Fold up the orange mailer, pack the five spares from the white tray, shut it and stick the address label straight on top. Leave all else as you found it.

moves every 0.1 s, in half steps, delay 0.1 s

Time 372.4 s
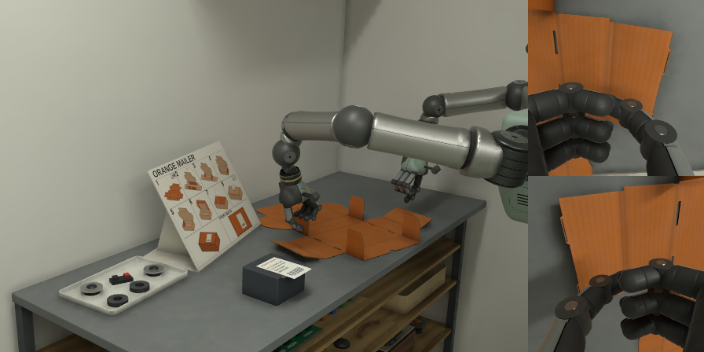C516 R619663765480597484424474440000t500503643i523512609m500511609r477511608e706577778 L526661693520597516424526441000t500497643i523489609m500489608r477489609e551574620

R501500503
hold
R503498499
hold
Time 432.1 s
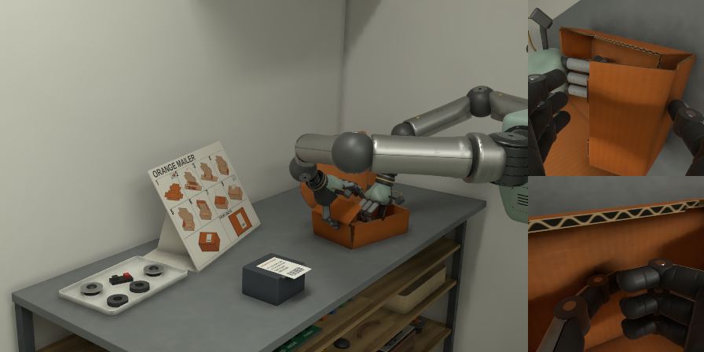C516 R584679736473594479427466441000t500502644i523511608m500511608r477511608e671581765 L561652713560564548451577460097t500561644i523445647m500446647r477446647e549587607

L512502508t500486501i500503500m500502500r500502500
Rt500488505 L505506504t500488501
L500506500
L500506500
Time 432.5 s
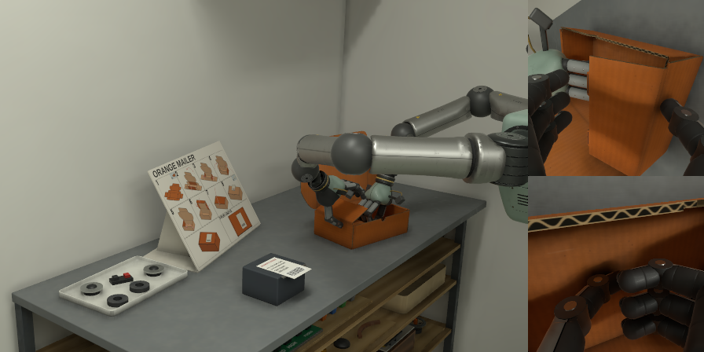C516 R584679736473594479427466441000t500502644i523511608m500511608r477511608e671581765 L563653714560564548451577460087t500553644i523448647m500447647r477448647e549587608

Rt500488506 L502508501499500502500
Rt500488506 L502510501t500495500i500501500m500501500r500501500
L502510501497500503500
Rt500487506 L504510501496500507500t500496500i500502500m500502500r500502500
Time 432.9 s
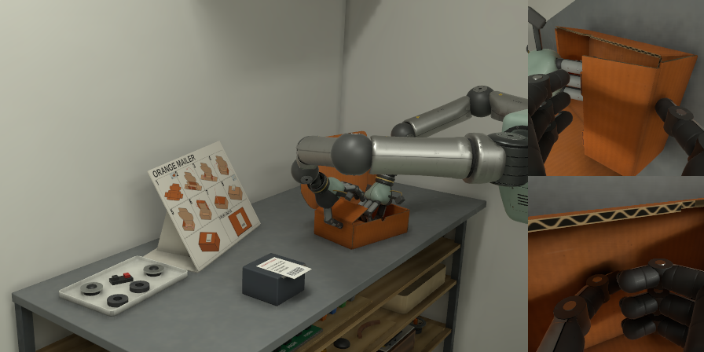C516 R584679736473594479427465441000t500501645i523511608m500511608r477511608e671581765 L562655713559565548450576459082t500548645i523449647m500448647r477448647e549588608

L504508501495500509500i500502500m500502500
L503508499493500508500i500502500m500502500
L502508501491500508500t500497500i500502500m500502500r500502500
Rt500486506 L502506501493500510500i500502500m500502500
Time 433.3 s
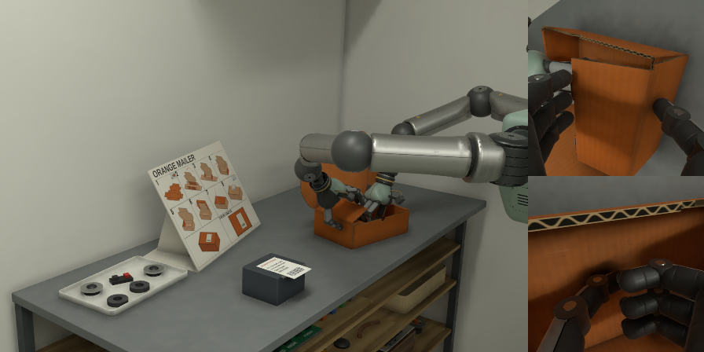C516 R584679736473594479427465441000t500501645i523511608m500511608r477511608e671581765 L562657713555570545445571456078t500545644i523451646m500450646r477450647e549586609

L502504501495500509500i500502500m500502500r500502500
L502502501497500503500t500497500i500502500m500502500r500502500
Li500503500m500502500r500502500
Lt500495500i500505500m500504500r500504500
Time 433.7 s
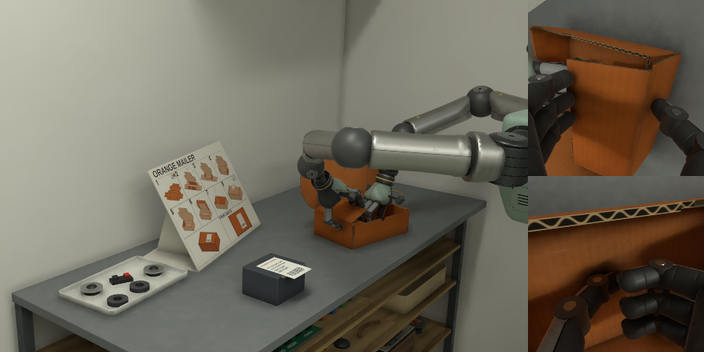C516 R584679736473594479427465441000t500501645i523511608m500511608r477511608e671581765 L562658713552574542442567453074t500544644i523452646m500452646r477452647e549585611

Rt500485506 Lt500495500m500504500r500504500
L504502501496500505500t500495500i500504500m500504500r500504500
L505506504486502517500t500494500i500503500m500504500r500504500e501474530
L505508504479502525500i500504500
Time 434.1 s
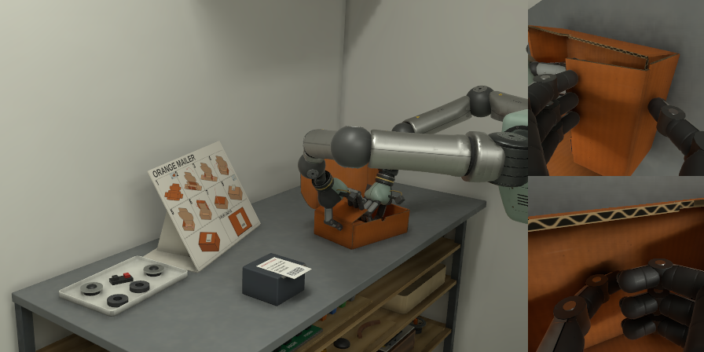C516 R584679736473594479427465441000t500500645i523511608m500511608r477511608e671581765 L562659713550577540440564452066t500540644i523457646m500456646r477456646e549584612

L506510506476500528500t500495500i500504500m500504500r500504500
L505512504476500530500t500495500i500504500r500504500
L505514504478500531500t500495500i500504500m500504500r500504500
Rt500485506 L504516501478500529500t500495500i500504500m500504500r500504500
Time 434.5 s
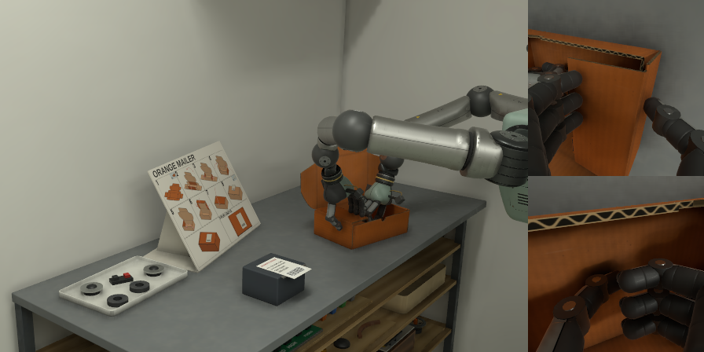C516 R584679736472594479427465441000t500500645i523511608m500511608r477511608e671580765 L563662714532591525429541443058t500536645i523460646m500460646r477460647e551577622

L502514501479500525500t500495500i500504500m500504500r500504500
L500514500483500522500i500504500m500504500r500504500
L500514500486500518500t500496500i500504500m500504500r500504500
L501512498489500513500t500496499i500504500m500504500r500504500e515488538
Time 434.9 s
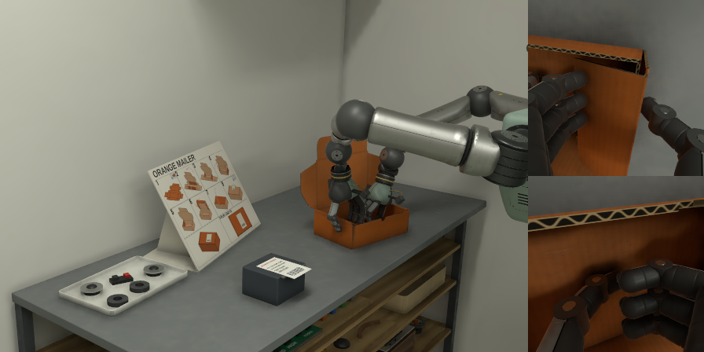C516 R584679736472594479427465441000t500500645i523511608m500511608r477511608e671580765 L562665714515598512423519439050t500532645i523464646m500464646r477464647e554573632

L499510497493500510500t500495499i500504500r500504500
L497510497493500508500i500504500m500503500
L497510497496500505500t500496500m500503500r500503500
L497508497497500503500i500504500m500503500r500503500
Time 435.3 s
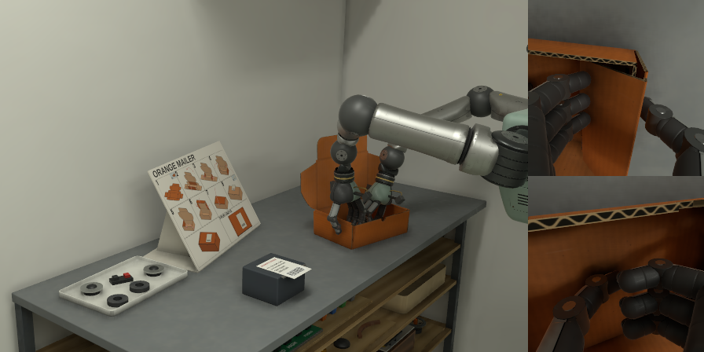C516 R584679736472594479427465441000t500500645i523511608m500511608r477511608e671581765 L562668713508599506422510438042t500527644i523468646m500467646r477467647e556571638

L496506494t500497500m500503500r500503500
L496506494499500502500t500497500i500504500m500504500r500504500
L497506495501500503500
R506512502501500498500 L497504495506500502500t500498499i500505499m500504499r500504499
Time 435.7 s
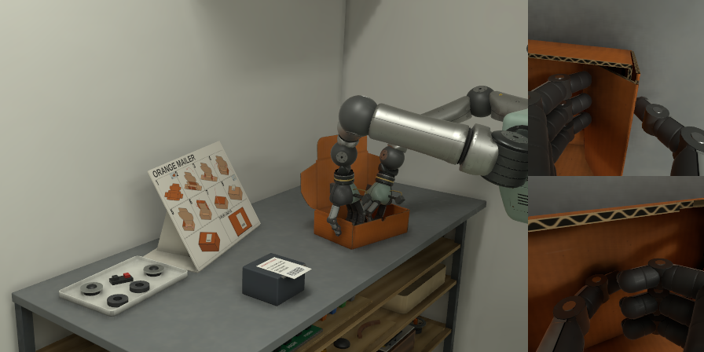C516 R584679736472594479427465441000t500500645i523511608m500511608r477511608e671581765 L561669712506600506422509438038t500524644i523469647m500469647r477468647e556572638

L497502495508500502500t500498499i500505499m500504499r500504499
L497500495510500503500m500504499r500504499
L499500496510500503500r500503500
L499502496510500501500m500503500
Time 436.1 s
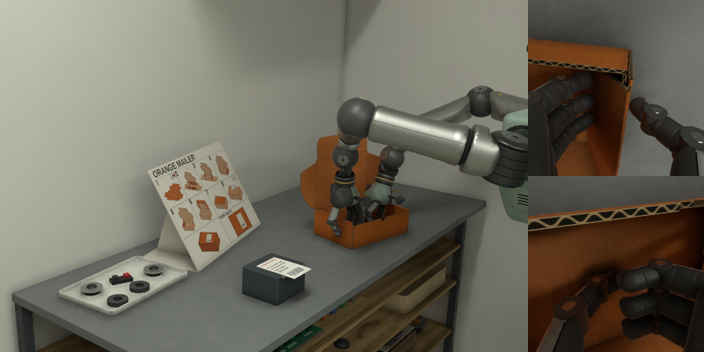C516 R584679736472594478427465441000t500500645i523511608m500511608r477511608e671581765 L560669712505599512422511438033t500522643i523470647m500471646r477471646e554572634

L497506495513502498500t500499501r500502500
L497508495516502495500i500504500
L497510495516502495500i500504500m500503500r500502500
L499510496516502495500t500497500i500505500m500503500r500503500
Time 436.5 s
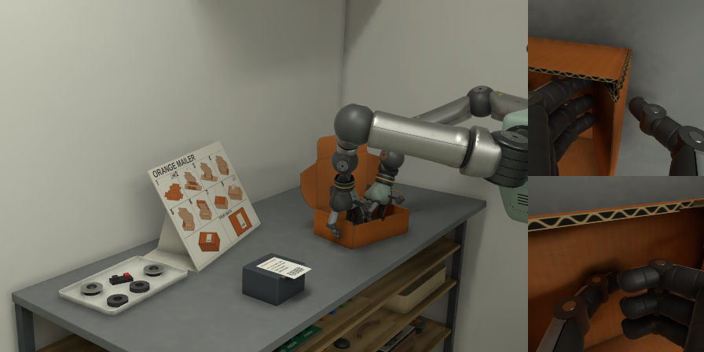C516 R584679736472594478427465441000t500500645i523511608m500511608r477511608e671581765 L560671711507597522422519440031t500522644i523472646m500472646r477473646e552575627

L499512496517502493500t500496499i500506499m500504499r500503499
L499512496514502494500t500495499i500507499m500505499r500504499
Lt500495498i500507499m500505499r500504499
Lt500495499i500507499m500505500r500504500
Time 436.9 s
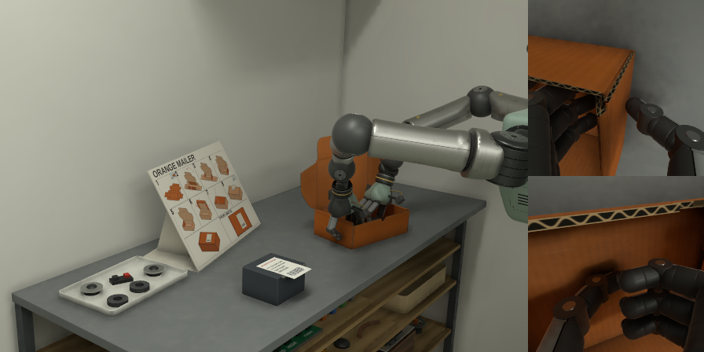C516 R584679736472594479427465441000t500500645i523511608m500511608r477511608e671581765 L560672711511594533422529444026t500518643i523473646m500474646r477475646e550579618

R502500501500500500500 L502500501t500495499i500508499m500506500r500504500
Lt500494498i500508499m500506499r500504499
Rt500486505 Lt500493498i500509499m500506499r500505499
Rt500488504 Lt500491497m500506499r500505499
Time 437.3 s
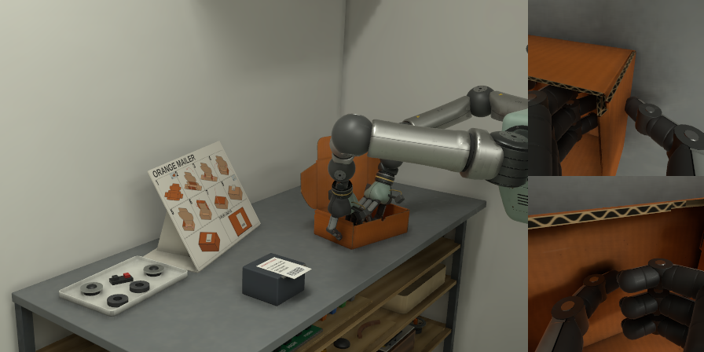C516 R583678735472593478428464441000t500497646i523511608m500511608r477511608e671580766 L560672712511594532422529444023t500517643i523475646m500476646r477477646e550579618

Rt500489504 Lt500491497i500509498m500507499r500506499
Rt500490503 Lt500490496i500509498m500507498
Rt500491503 L499502497t500489496i500510498m500508498r500507499
Rt500492503 L499506496t500488496m500508498
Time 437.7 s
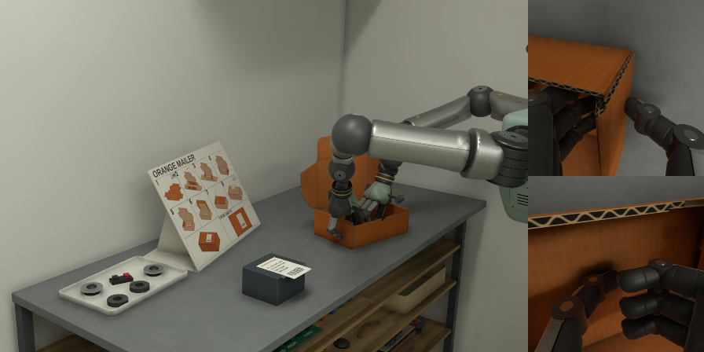C516 R583678735472593478428464441000t500497646i523511608m500511608r477511608e671580766 L560672711511594532422529444020t500516643i523476647m500477646r477479646e550579618

Lt500488495i500511497m500509498r500508498
Rt500493503 L501504498
Rt500494503 Lt500488495i500512497m500510497r500509497
Rt500495503
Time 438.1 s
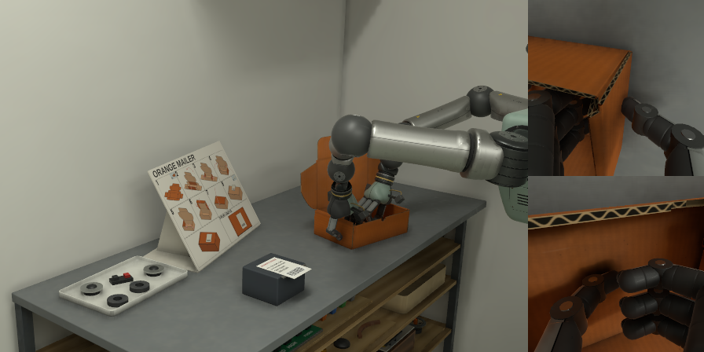C516 R583678735472593478427464441000t500497646i523511608m500511608r477511608e671580766 L560673711511594533422528444016t500513642i523479646m500479646r477480646e550579617

Lt500487495m500510497r500509497
Rt500495502 Lt500486494i500511497m500510497r500509497
R501488503t500495502
R500466506t500496502 Lt500485494i500512497m500511497r500510497
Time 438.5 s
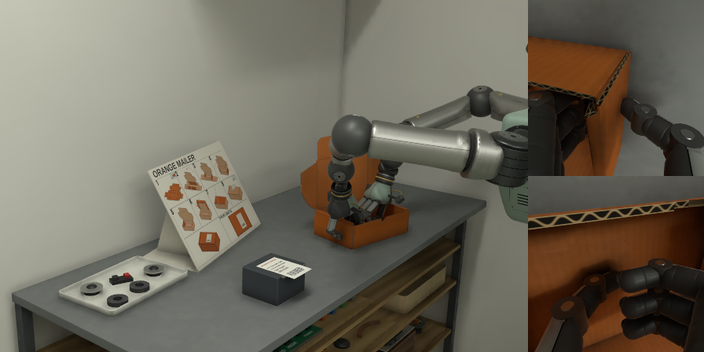C516 R584678736472594478427465441000t500498646i523511608m500511608r477511608e671580766 L559673711511594532422528444013t500512642i523480646m500481646r477481646e550579617

R494436511t500501500
R492414512501502498500t500504498 Lt500484493i500513496m500512496r500511496
R471416505t500505498 L504502499
R439436493500500500500e451468457 Lt500483492m500512496r500512496
